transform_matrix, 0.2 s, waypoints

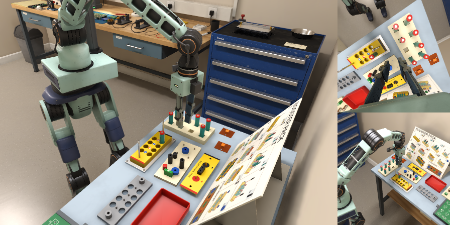R 556 166 962, 0 0 -100, -3 100 0, 30. Base. Camera 1076 -355 1488, -63 54 -56, 64 77 3
matrix: -0.999 -0.031 -0.003 0.556 -0.031 0.999 -0.004 0.166 0.003 -0.004 -1.000 0.962; gripper: 0.030
base: 0.000 0.000 0.000

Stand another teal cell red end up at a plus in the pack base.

matrix: -1.000 -0.025 -0.002 0.573 -0.025 1.000 -0.003 0.209 0.003 -0.003 -1.000 0.961
